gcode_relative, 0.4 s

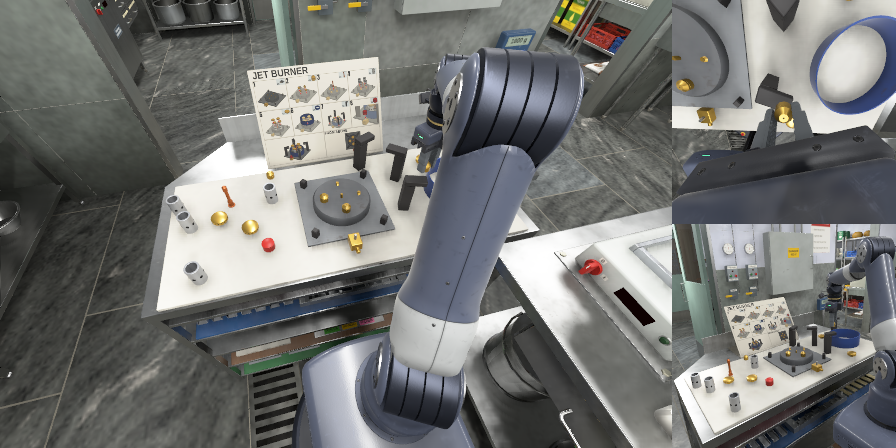R 503 -228 173, 0 0 -100, 33 -94 0, 24. Base. Head -14 52. Camera 14 134 647, 60 -15 -79, -24 -97 0

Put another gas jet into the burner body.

G91 G1 X25.1 Y75.1 Z-12.3 A0.2 B0.0 C16.3 S0.0
